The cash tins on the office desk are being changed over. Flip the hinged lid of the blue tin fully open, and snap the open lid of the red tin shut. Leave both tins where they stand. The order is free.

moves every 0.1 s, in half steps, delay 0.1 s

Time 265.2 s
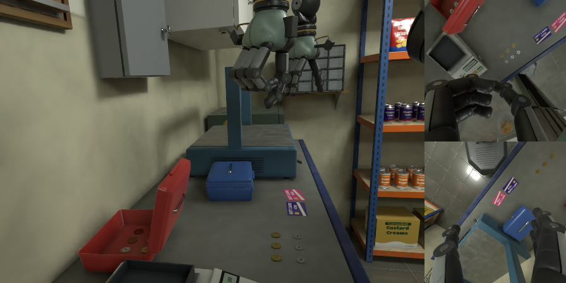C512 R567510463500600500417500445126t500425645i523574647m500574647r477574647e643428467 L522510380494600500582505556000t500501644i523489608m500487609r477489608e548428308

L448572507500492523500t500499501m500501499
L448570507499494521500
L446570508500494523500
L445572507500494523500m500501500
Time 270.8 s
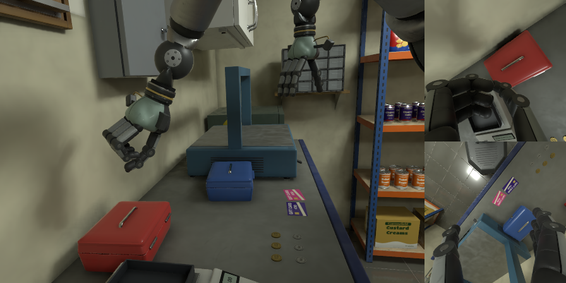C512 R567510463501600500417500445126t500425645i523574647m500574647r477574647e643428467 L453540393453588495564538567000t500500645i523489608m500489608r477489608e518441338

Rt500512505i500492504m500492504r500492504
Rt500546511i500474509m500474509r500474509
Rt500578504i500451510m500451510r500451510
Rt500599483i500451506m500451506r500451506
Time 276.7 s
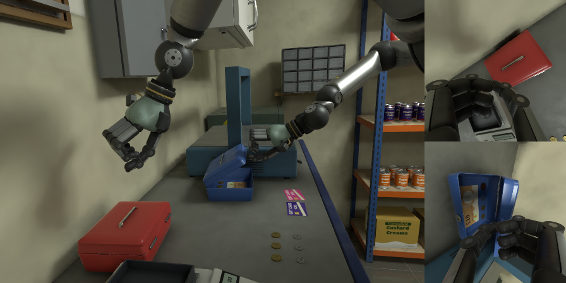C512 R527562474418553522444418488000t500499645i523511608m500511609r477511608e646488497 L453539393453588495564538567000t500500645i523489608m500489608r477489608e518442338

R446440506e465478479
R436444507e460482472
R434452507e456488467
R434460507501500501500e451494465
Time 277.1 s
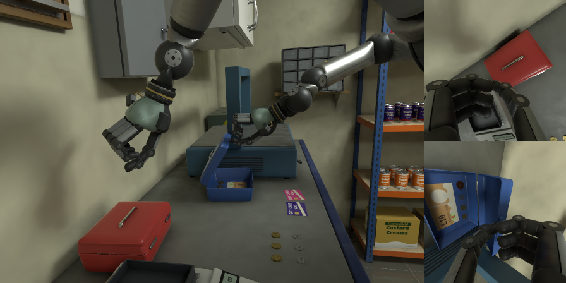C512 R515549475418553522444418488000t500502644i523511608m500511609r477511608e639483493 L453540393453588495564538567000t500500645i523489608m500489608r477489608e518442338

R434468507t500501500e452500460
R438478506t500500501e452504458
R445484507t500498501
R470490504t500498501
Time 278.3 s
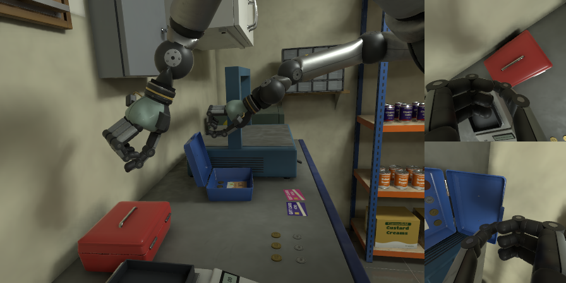C512 R495542477418553522444418488000t500501645i523511608m500511609r477511608e626482482 L453540393453588495564538567000t500500645i523489608m500489608r477489608e518442338

R533488493
R559476489
R583466485e551470542
R596464480e557468542
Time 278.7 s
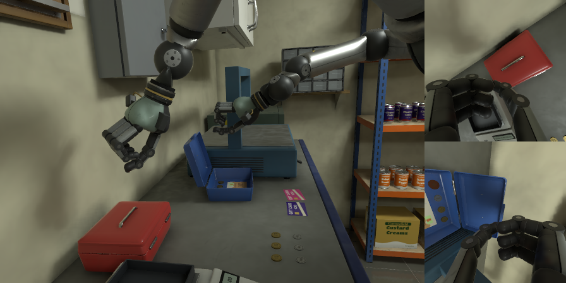C512 R503538476418553522444418488000t500501645i523511608m500511609r477511608e631480486 L453540393453588495564538567000t500500645i523489608m500489608r477489608e518442338

R603462479e564466541
R600462479499500499500e561470535
R586466482e551472525
R569474484e540478517
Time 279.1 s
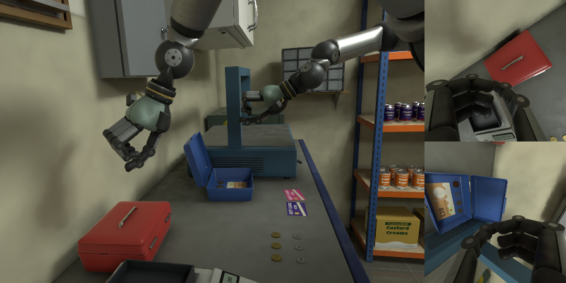C512 R524530471418553522444418488000t500501645i523511608m500511609r477511608e645473495 L453539393453588495564538567000t500500645i523489608m500489608r477489608e518441338

R541484490
R514494497
hold
hold
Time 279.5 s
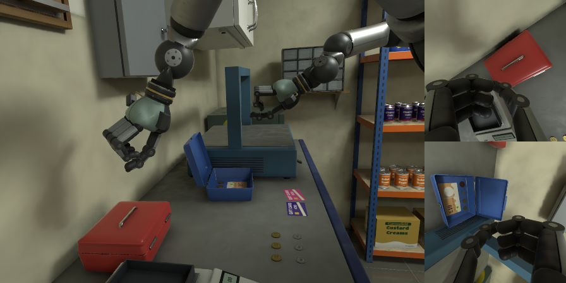C512 R531528470418553522444418488000t500501645i523511608m500511609r477511608e651469498 L453539393453588495564538567000t500500645i523489608m500489608r477489608e518442338

hold
hold
R507498499
R507498499
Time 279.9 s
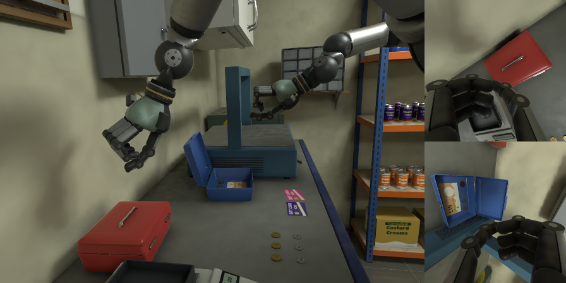C512 R531528470418553522444418488000t500501645i523511608m500511609r477511608e651469498 L453539393453588495564538567000t500500645i523489608m500489608r477489608e518442338

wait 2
Lt500501500
Lt500511504i500496511m500496511r500496511
Lt500535508i500480531m500480531r500480531
Lt500557504i500454537m500454537r500454537
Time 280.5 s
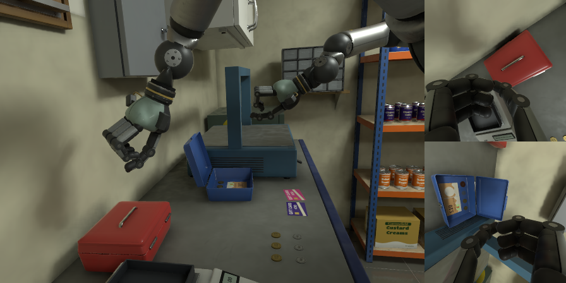C512 R531528470418553522444418488000t500501645i523511608m500511609r477511608e651469498 L453539393453588495564538567000t500502646i523488611m500488611r477488611e518442338

Lt500558499i500445525m500445525r500445525
Lt500548493i500461509m500461509r500461509
Lt500530492i500482500m500482500r500482500
Li500492498m500491498r500492498
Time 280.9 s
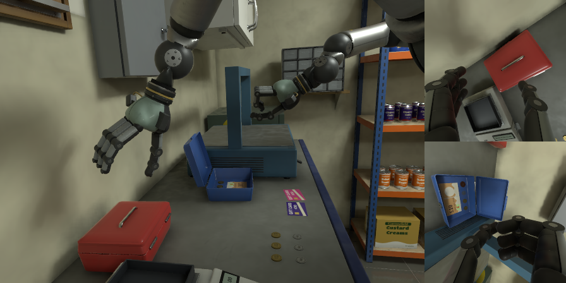C512 R531528470418553522444418488000t500501645i523511608m500511609r477511608e651469498 L453539393453588495564538567108t500560650i523434648m500435648r477434648e518442338

Lm500495499
Rt500499501i500500501r500500501 Li500496499r500496499
Rt500488505i500504512m500503511r500504512
Rt500464508i500520531m500520530r500520531 Lt500501500
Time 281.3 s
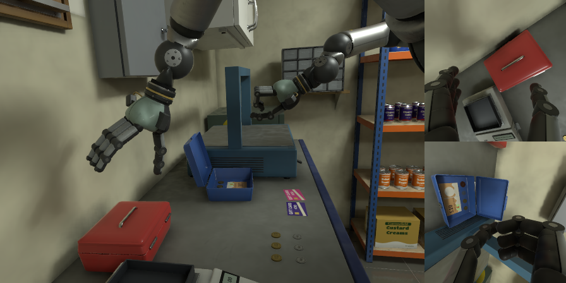C512 R531528470418553522444418488000t500501645i523511608m500511609r477511608e651469498 L453539393453588495564538567126t500575645i523427647m500426647r477427647e518442338

Rt500446505i500546537m500546537r500546537
Rt500437497i500555525m500555525r500555525
Rt500452493i500539509m500539509r500539509
Rt500470492
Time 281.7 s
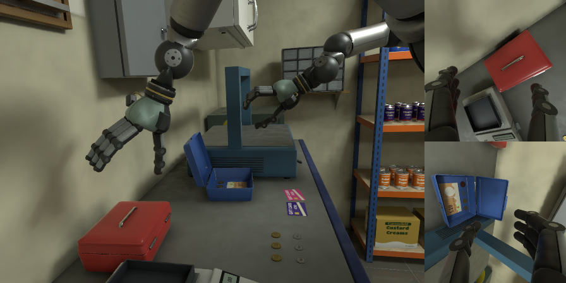C512 R531528470418553522444418488080t500454653i523552648m500552648r477552648e651469498 L453539393453588495564538567126t500576645i523426647m500426647r477426647e518442338

Ri500508498m500508498r500508498
hold
hold
hold
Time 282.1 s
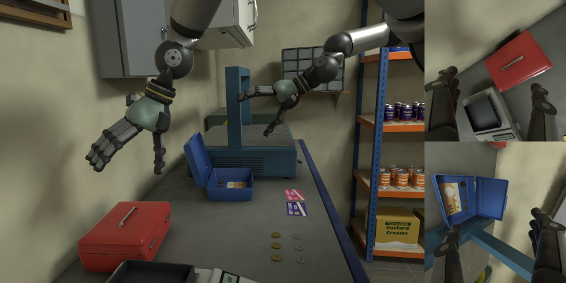C512 R531528470418553522444418488126t500426646i523571647m500571647r477571647e651469498 L453539393453588495564538567126t500576645i523426647m500426647r477426647e518442338

Rm500501500
hold
hold
hold
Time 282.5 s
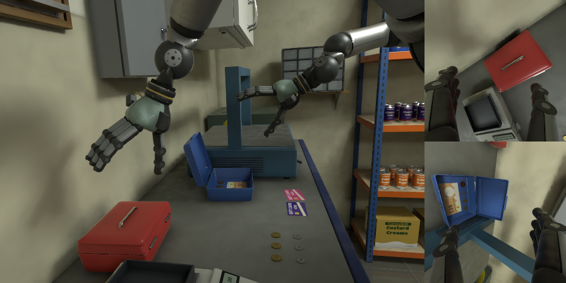C512 R531528470418553522444418488126t500425645i523573646m500574646r477573646e651469498 L453539393453588495564538567126t500576645i523426647m500426647r477426647e518442338

hold
hold
hold
hold
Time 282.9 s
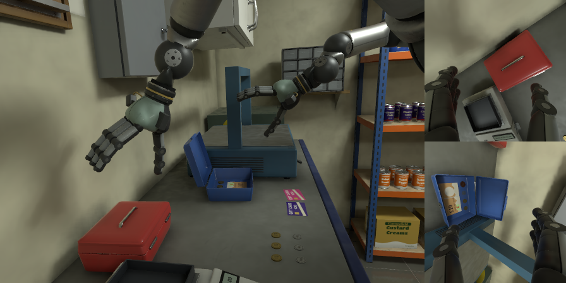C512 R531528470418553522444418488126t500424645i523573646m500574646r477573646e651469498 L453539393453588495564538567126t500576645i523426647m500426647r477426647e518442338

done
